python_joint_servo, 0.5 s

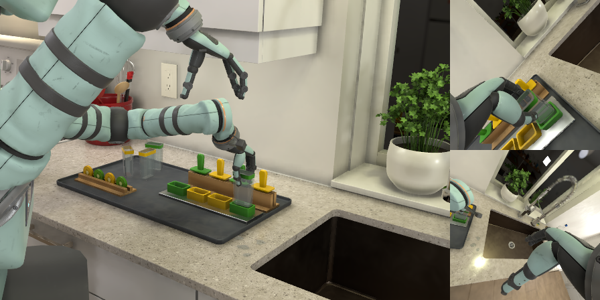R joints 141 46 -89 103 -108 97 -123, 405 14 372, 0 0 -100, 100 0 0, 81, tips 13 -10 103, 18 89 104, 3 90 105. L joints 55 55 -39 102 78 -122 121, 554 291 97, 2 -1 -100, -80 -60 -1, 20, tips 13 -22 104, 18 -56 105, 3 -55 105. Torso joints 291. Base. Camera 174 -921 563, 25 92 -29, 97 -26 2
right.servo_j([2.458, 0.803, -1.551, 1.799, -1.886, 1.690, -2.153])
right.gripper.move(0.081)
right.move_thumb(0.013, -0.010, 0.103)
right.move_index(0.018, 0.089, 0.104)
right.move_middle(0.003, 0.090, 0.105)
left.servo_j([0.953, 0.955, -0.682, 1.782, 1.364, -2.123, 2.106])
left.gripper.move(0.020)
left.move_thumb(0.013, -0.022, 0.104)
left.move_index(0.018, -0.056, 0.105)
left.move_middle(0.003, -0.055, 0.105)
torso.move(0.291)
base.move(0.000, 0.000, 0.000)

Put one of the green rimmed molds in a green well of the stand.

right.servo_j([2.458, 0.803, -1.552, 1.798, -1.886, 1.690, -2.154])
left.servo_j([0.911, 0.939, -0.698, 1.771, 1.288, -2.061, 2.084])
left.gripper.move(0.005)
left.move_thumb(0.014, -0.035, 0.101)
left.move_index(0.018, -0.049, 0.103)
left.move_middle(0.004, -0.051, 0.103)
